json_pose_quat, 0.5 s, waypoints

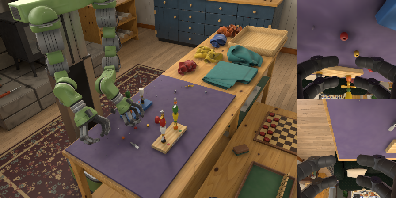R 532 -371 965, 62 0 -78, 0 100 -1, 30, tips 18 -23 131, 18 23 131, -18 23 131, -18 -23 131. L 515 -104 865, 59 22 -77, -35 94 1, 23, tips 18 20 130, 18 -19 130, -18 -20 130, -18 19 131. Base. Camera 1180 -847 1679, -52 64 -57, 81 59 -7
{"right": {"position": [0.532, -0.371, 0.965], "rotation": [0.330, -0.001, 0.944, -0.002], "gripper": 0.030, "thumb": [0.018, -0.023, 0.131], "index": [0.018, 0.023, 0.131], "middle": [-0.018, 0.023, 0.131], "ring": [-0.018, -0.023, 0.131]}, "left": {"position": [0.515, -0.104, 0.865], "rotation": [0.330, -0.164, 0.928, 0.062], "gripper": 0.023, "thumb": [0.018, 0.020, 0.130], "index": [0.018, -0.019, 0.130], "middle": [-0.018, -0.020, 0.130], "ring": [-0.018, 0.019, 0.131]}, "base": [0.000, 0.000, 0.000]}

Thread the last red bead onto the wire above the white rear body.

{"left": {"position": [0.511, -0.110, 0.848], "rotation": [0.329, -0.156, 0.930, 0.056], "thumb": [0.019, 0.020, 0.130], "index": [0.018, -0.020, 0.130]}}
